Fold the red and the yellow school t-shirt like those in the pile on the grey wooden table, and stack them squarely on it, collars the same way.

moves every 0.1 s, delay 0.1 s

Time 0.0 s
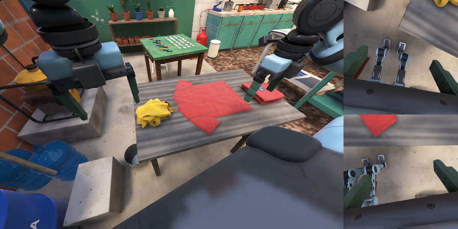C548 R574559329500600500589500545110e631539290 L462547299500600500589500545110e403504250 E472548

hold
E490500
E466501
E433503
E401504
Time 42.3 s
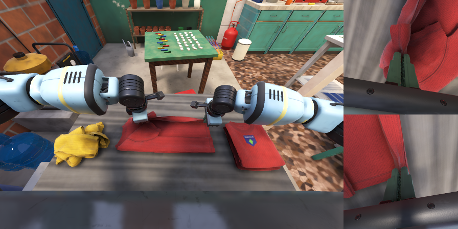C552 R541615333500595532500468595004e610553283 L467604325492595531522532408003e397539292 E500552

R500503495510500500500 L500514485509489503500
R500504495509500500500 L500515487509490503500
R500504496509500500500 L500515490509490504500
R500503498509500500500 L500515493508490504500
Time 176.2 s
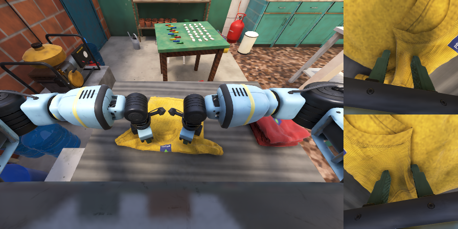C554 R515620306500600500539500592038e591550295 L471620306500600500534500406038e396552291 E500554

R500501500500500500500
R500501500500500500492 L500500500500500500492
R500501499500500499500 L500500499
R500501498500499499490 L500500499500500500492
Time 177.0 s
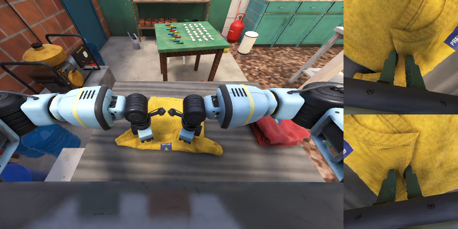C554 R515620306500600500539500592017e590550295 L471620305500600500534500406014e396553291 E500554

R499501498 L500500499
R499501498500500500495 L500500499500500500495
R500501498500500500495 L501500499500500500495
R500501499 L501501498
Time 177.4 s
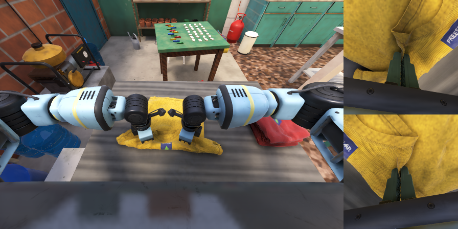C554 R515620305500600500539500592003e590550295 L471620305500600500534500406002e396553291 E500554

R500501499
hold
L500500500
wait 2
R500497499500499500500 L500497500500502501500
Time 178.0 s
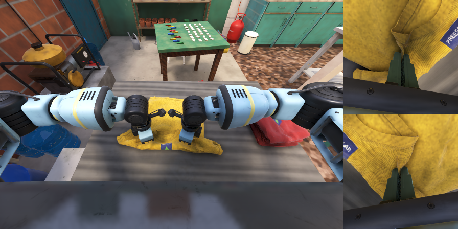C554 R515620305500600500539500592003e590550295 L471620304500600500534500406002e396553291 E500554

R500493499500497500500 L500493499500504501500
R500489498501496500500 L500490498500506500500
R500487497501495500500 L499489497499507500500
R499485494500494500500 L499488496499508500500
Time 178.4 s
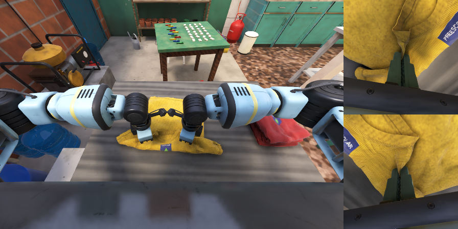C554 R515616304500600501534499594003e590548295 L471617303499600500526500403002e396551291 E500554

R499484492500494500500 L500487494500509500500e498489501
R500485489500494500500 L500488491500509500500
R500487487499494500500 L499489489500509500500
R500488485499493500500 L499490487500510500500
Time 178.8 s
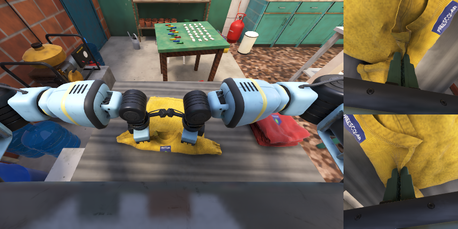C554 R515610299500600500525500597003e591545295 L471612300499600500513500401002e395547291 E500554

R499489483500493500500e500491501 L499491486500510500500
R499491481500493500500 L499492485500510500500
R499494480500493500500 L498494484499510500500
R499496479500493500500 L498497483499510500500
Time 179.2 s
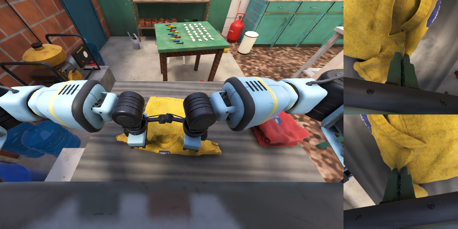C554 R514606292500600500515500599003e591542296 L470608293500600500498500400002e394545291 E500554

R499498479500493500500 L499499483500510500500
R499501479499493500500 L499501482500510500500
R500503479499493500500 L499503483500510500500
R500505480500493500500 L498505484500510500500
